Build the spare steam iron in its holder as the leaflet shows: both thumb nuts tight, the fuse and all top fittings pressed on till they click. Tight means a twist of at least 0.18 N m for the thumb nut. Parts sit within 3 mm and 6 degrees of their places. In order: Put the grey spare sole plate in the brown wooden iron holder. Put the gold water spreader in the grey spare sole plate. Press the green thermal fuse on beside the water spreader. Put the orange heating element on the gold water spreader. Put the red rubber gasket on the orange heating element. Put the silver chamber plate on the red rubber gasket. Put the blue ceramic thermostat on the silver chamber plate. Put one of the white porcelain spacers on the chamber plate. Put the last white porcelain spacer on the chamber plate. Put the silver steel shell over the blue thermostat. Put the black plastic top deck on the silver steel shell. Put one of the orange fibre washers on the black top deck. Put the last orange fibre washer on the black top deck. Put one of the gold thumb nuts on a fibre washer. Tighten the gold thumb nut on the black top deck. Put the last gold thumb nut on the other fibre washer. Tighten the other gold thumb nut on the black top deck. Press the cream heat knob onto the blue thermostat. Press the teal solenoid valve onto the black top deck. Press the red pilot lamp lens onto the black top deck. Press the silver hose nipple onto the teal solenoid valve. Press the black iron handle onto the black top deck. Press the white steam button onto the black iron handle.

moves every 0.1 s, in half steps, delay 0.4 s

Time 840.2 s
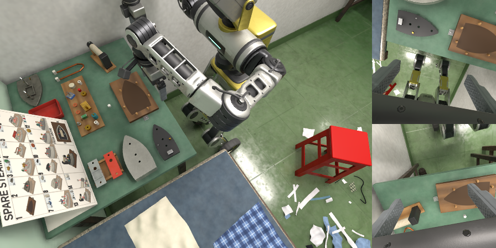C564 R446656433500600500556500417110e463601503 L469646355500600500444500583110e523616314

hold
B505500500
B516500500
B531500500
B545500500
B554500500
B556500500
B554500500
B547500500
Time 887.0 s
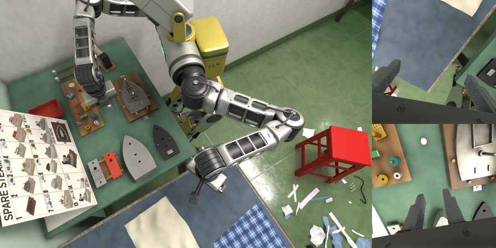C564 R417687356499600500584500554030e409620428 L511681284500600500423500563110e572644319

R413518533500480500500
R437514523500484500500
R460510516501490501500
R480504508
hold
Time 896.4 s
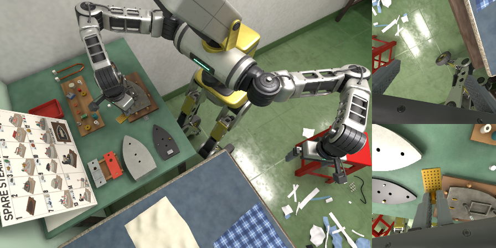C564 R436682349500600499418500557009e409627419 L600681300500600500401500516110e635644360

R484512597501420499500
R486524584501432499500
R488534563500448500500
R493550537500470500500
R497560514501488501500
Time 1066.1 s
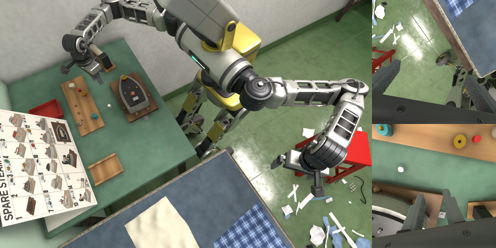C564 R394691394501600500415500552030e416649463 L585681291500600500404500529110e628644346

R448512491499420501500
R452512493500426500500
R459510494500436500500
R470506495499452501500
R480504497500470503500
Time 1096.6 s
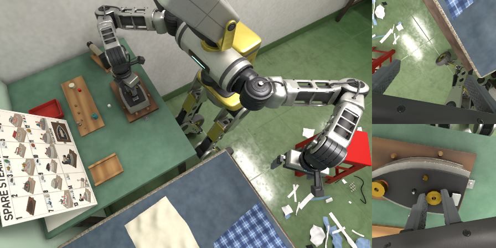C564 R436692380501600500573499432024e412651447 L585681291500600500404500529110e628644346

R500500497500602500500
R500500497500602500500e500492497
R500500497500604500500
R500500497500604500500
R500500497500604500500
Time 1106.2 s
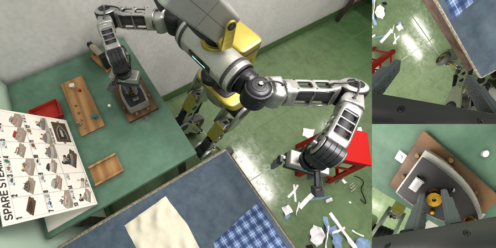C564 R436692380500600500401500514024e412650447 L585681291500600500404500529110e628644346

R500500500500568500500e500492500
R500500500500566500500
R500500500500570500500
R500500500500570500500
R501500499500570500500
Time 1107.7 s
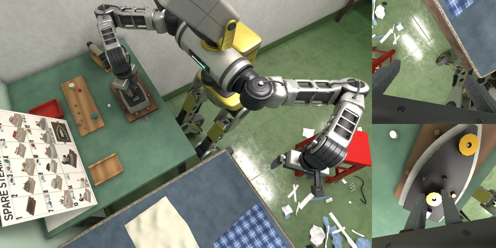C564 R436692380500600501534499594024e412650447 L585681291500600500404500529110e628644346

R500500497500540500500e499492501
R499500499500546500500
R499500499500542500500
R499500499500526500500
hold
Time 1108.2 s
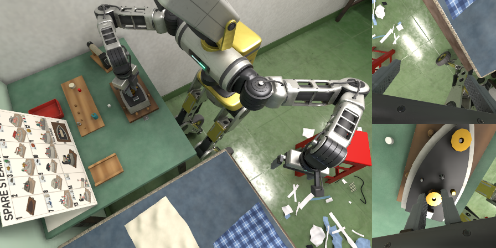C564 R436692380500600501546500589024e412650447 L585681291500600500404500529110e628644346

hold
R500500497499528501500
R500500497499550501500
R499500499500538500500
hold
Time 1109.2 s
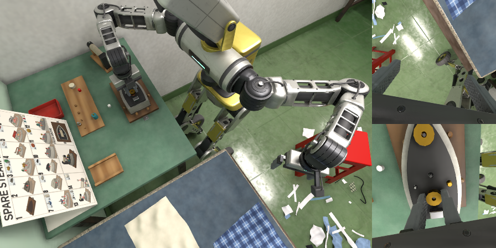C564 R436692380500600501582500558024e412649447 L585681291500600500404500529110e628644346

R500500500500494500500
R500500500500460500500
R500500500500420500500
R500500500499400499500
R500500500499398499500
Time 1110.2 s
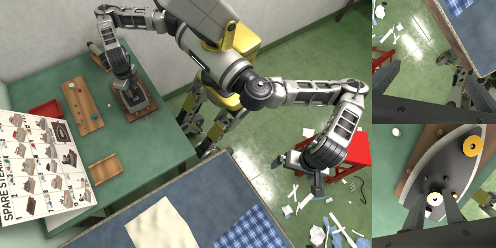C564 R436692380500600500527500596029e412650447 L585681291500600500404500529110e628644346

R500500500500398500500
R500500500500398500500
R500500500499396499500
R501500501500396500500e500494503
R500500500500398500500
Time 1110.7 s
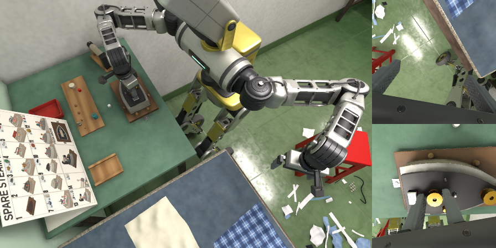C564 R436692380499600500427500569029e412650446 L585681291500600500404500529110e628644346

R500500500500398500500
R500500500500396500500
R500500500500396500500
R500500500500396500500
R500500500500398500500
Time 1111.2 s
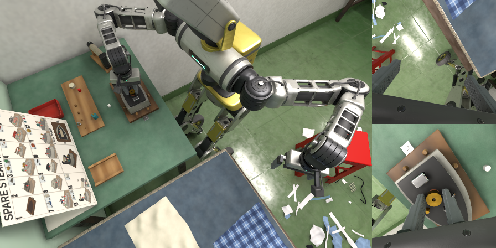C564 R436692380500600500402500478029e412650447 L585681291500600500404500529110e628644346

R500500500500402500500
R500500500501436499500
R500500500501476499500
R500500500500496500500
hold
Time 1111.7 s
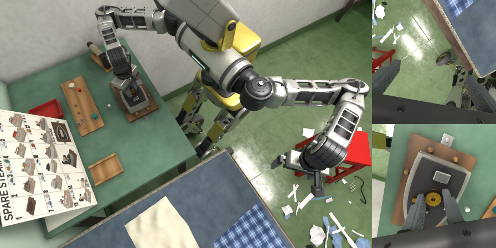C564 R436692380500600499455499411029e412651447 L585681291500600500404500529110e628644346

R500500500500502500471
hold
R500500500500500500500
hold
hold
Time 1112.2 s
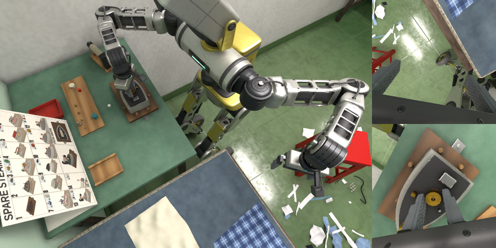C564 R436692380500600500483500402029e412651446 L585681291500600500404500529110e628644346

hold
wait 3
R499500499500508500500
R499500499500518500500
R500500497499516501500
hold
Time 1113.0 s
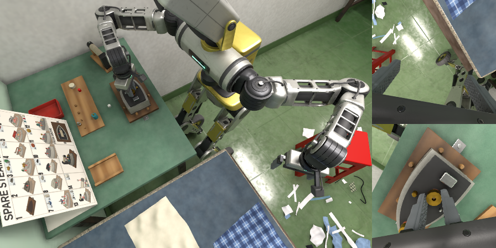C564 R436692380500600500482500402024e412651446 L585681291500600500404500529110e628644346

hold
R500500497499522499500
R500500497499542499500e500492503
R500500497500548500500
R499500499499544501500
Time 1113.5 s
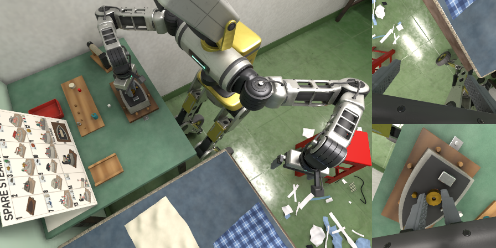C564 R436692380500600500475500403024e412651446 L585681291500600500404500529110e628644346

R499500499499528501500
hold
hold
R500500497500520500500
R500500497500540500500
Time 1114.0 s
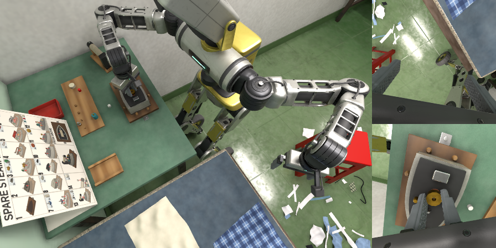C564 R436692380500600500446500416023e412650447 L585681291500600500404500529110e628644346

R499500499500548500500
R499500499500546500500
R497500500500532500500
R499500499
hold
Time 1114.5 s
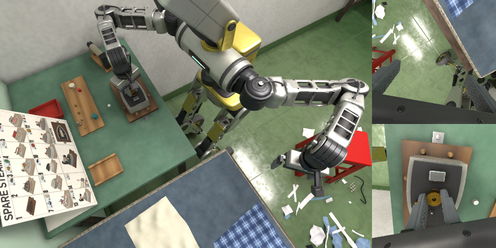C564 R436692380500600500433500426023e412650446 L585681291500600500404500529110e628644346

hold
R499500499499502501514
R499500499499502501506
hold
hold
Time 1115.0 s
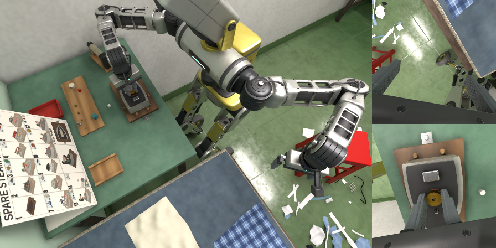C564 R436692380500600500419500442024e412651446 L585681291500600500404500529110e628644346

R500498500
R500488500
R499478501
R487474504
R471474508
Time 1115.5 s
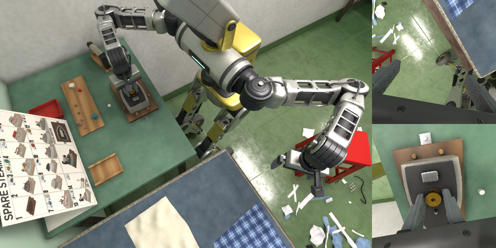C564 R436692380500600500418500443030e412651447 L585681291500600500404500529110e628644346

R444484517
R417498523
R396510529
R383514533500502500500
R379518534
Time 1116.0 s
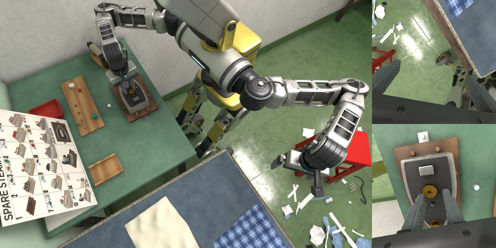C564 R433687381500600500418500443030e412648448 L585681291500600500404500529110e628644346

R379520534
R379520534
R379520534e497494494
R379520534
R380518533500502503500
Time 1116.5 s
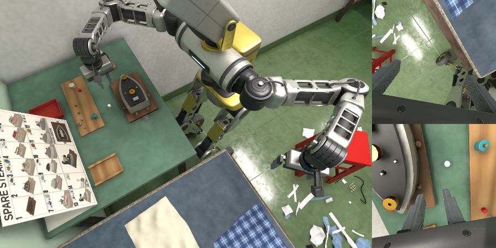C564 R404689388501600500417500444030e414649458 L585681291500600500404500529110e628644346

R389518530
R400516525
R426512517
R451508513
R474502505
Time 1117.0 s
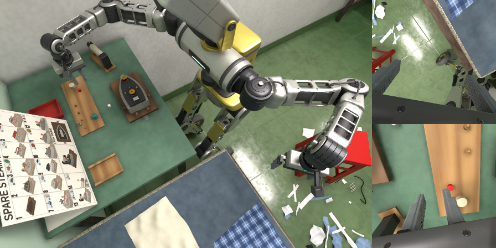C564 R371694398501600500417500444030e414649456 L585681291500600500404500529110e628644346

R492500500
hold
hold
R501516499500500500509
R501532499
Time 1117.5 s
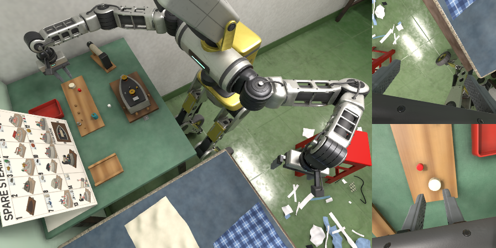C564 R354697403500600500417500444030e411649446 L585681291500600500404500529110e628644346

R500548500
R499556499
R501550499
R500532500
R500514500
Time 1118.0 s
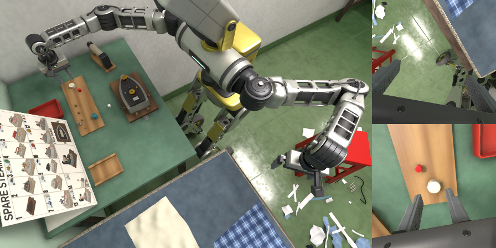C564 R354699402500600500417500444039e412650446 L585681291500600500404500529110e628644346

hold
R500500500
hold
R500500500500500500461
hold
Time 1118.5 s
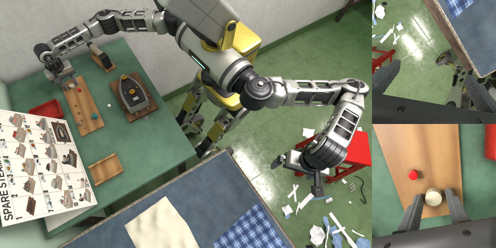C564 R354711402500600500417500444039e412654445 L585681291500600500404500529110e628644346

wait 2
R500498500
R500490500
R504478499
R523470495
R547464492500502500500
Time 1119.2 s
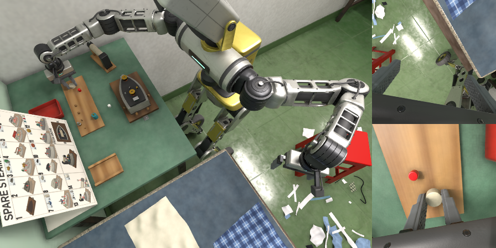C564 R354711402500600500417500444025e412655445 L585681291500600500404500529110e628644346

R574460485500504500500
R597460481
R611464478500504497500
R617466476500504497500
R618466477500504497500
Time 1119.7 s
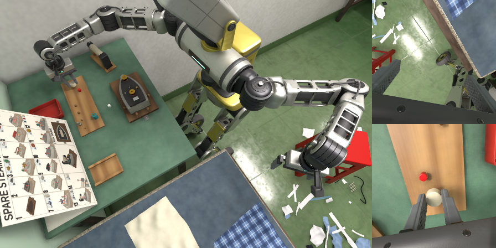C564 R359705401499600500417499445025e412653450 L585681291500600500404500529110e628644346

R618466477500504497500
R618468477500504497500
R617468476501504499500
R617470476501504499500
R614474475e489486477
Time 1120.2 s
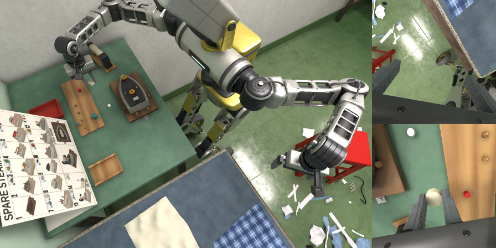C564 R388695396499600500415499448025e416650462 L585681291500600500404500529110e628644346

R597484481500502497500
R576494484500502497500
R547508489499502499500
R524518494
R509516497
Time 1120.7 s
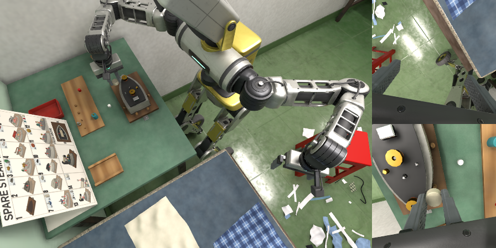C564 R420687390499600500413499450025e415648460 L585681291500600500404500529110e628644346

hold
R500500500
hold
hold
R500504500
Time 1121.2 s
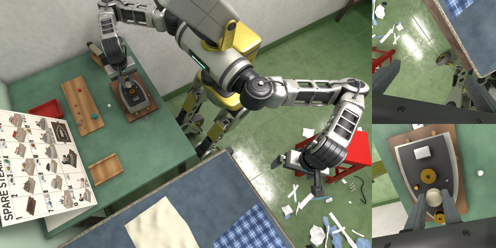C564 R432688387500600500413499452025e414649456 L585681291500600500404500529110e628644346

R499508501
R499510501
R500510500
R500510500
R500508500
R500506500
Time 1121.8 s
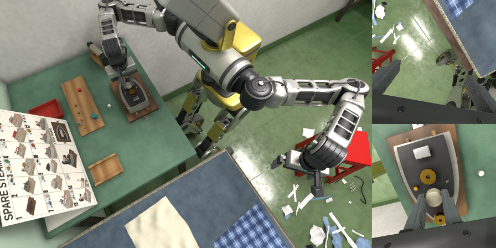C564 R431689387500600500413499452025e414649456 L585681291500600500404500529110e628644346

R500506500
R500506500
R500506500
R500508500
R500508500
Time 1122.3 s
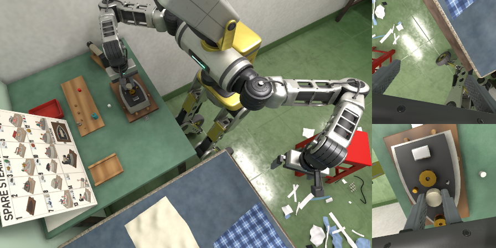C564 R431692387500600500413500451025e414650456 L585681291500600500404500529110e628644346

R500508500
R499508499
R499510499
hold
R499500499
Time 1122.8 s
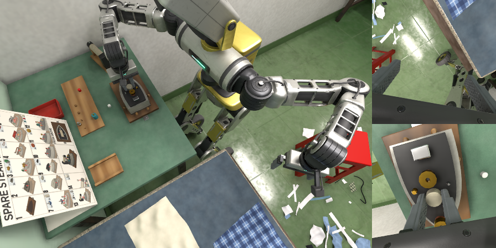C564 R432693387500600500413500451025e414651457 L585681291500600500404500529110e628644346

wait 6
R499498499
hold
R499498499500500500500
hold
hold
R499498499500500500515
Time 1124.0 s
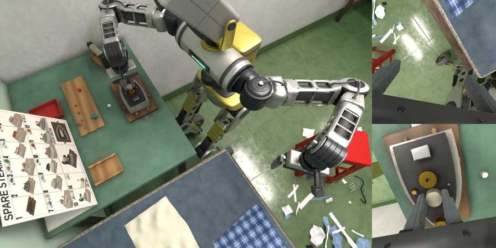C564 R432693387500600500413500451025e414651456 L585681291500600500404500529110e628644346

R499498499500500500507
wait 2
R500498500
R500488500
R499478499500502500500
R493472496500506500500
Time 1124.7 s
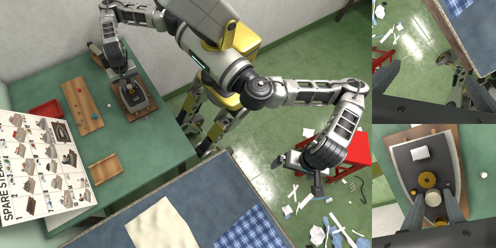C564 R431693387500600500413500451032e414651456 L585681291500600500404500529110e628644346

R482474487500514500500
R461488473500532500500
R440502460500548500500
R421512448500562500500
R410520439500572500500
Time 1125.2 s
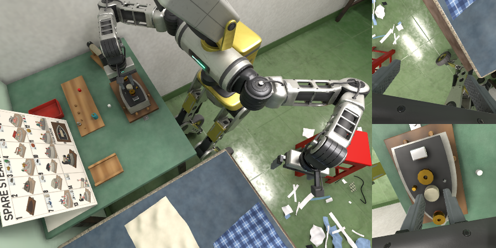C564 R430688386500600500411500455032e414649456 L585681291500600500404500529110e628644346

R404524436501576501500
R407526436501574501500
R417524444499568501500
R428520452499558501500
R449514466500542503500
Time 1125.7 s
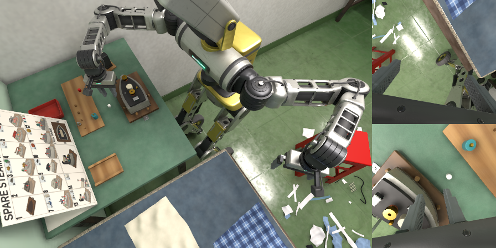C564 R413689375501600500400501500032e411650446 L585681291500600500404500529110e628644346

R468510478500526503500
R485504490
hold
R500500500499500501500
hold
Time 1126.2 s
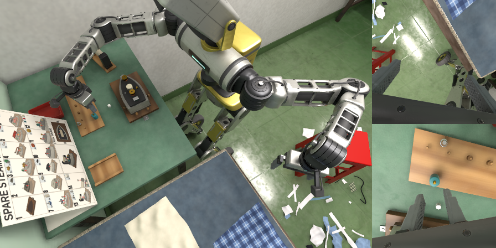C564 R393695361501600501416501555032e411651430 L585681291500600500404500529110e628644346

hold
R500516500
R500532500
R500550500
R500556500
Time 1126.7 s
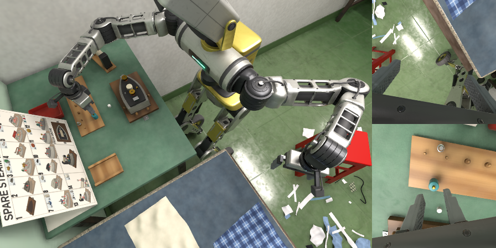C564 R391696360500600500419500559032e411651428 L585681291500600500404500529110e628644346

R500548500
R500530500
R500516500
hold
hold
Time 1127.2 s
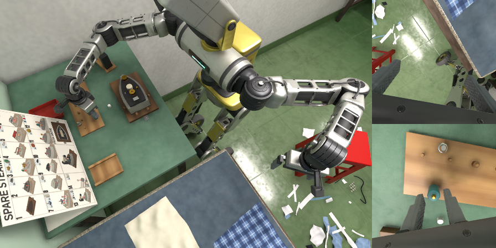C564 R391705360500600500419500559032e412655429 L585681291500600500404500529110e628644346

hold
R500500500500500500468
hold
hold
hold
R500494500
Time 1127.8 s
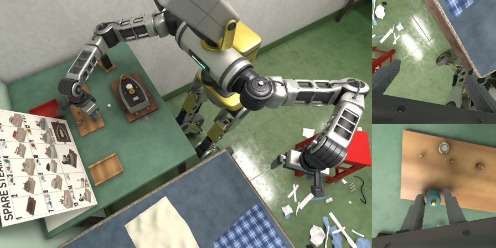C564 R391710360500600500419500559032e412657429 L585681291500600500404500529110e628644346

R500486500
R508472503500502500500
R522460512500506500500
R542452524500510500500
R564450536501516499500e497478547
R578450545501520499500
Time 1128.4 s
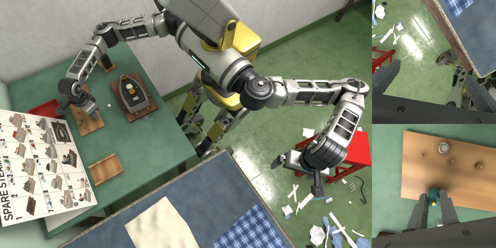C564 R391709360500600500419500559020e412657429 L585681291500600500404500529110e628644346

R588452550501522499500
R592454551501524499500
R592458551501524499500
R592462551500524497500
R592466551500524497500
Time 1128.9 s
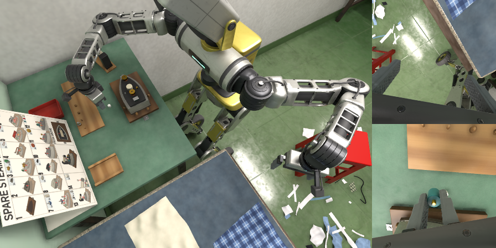C564 R404696367499600500427500568020e411652438 L585681291500600500404500529110e628644346

R582476547501520499500e503470527
R565490537501516499500e502472520
R546506526501512499500e504488516
R525520512
R510518505500502497500
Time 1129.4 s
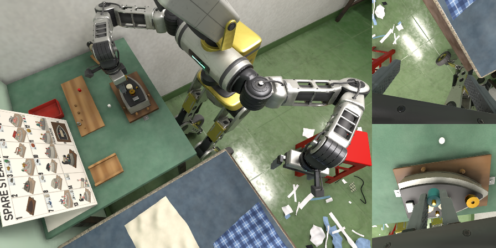C564 R427686380500600499442500581020e412648449 L585681291500600500404500529110e628644346

hold
R500502500
hold
hold
R500502500
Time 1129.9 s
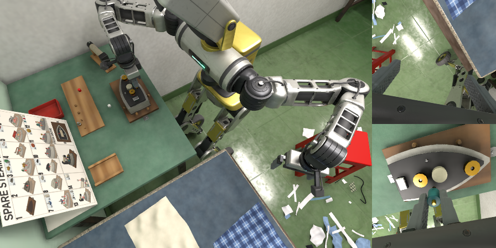C564 R440686387500600500451500587020e413646453 L585681291500600500404500529110e628644346

R500504500
R499508501500500503500
R499510501
R500510500
R500508500
R500508500
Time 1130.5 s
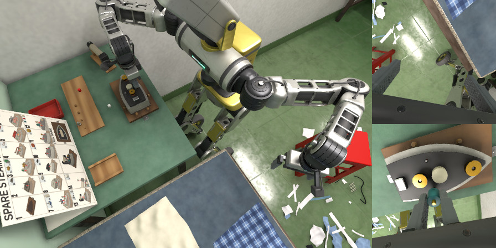C564 R440687387501600500451500587020e413646453 L585681291500600500404500529110e628644346

R500508500
R500508500
R499510499
R499512499
R499514499
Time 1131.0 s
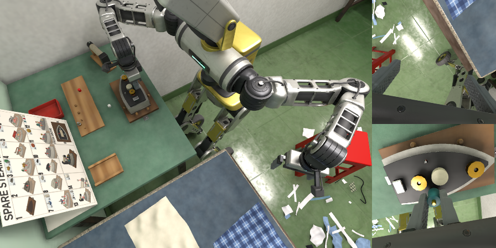C564 R440690387500600500451500587020e413647453 L585681291500600500404500529110e628644346

R499516501
R499516501
R499518499
R499516499
R500500500
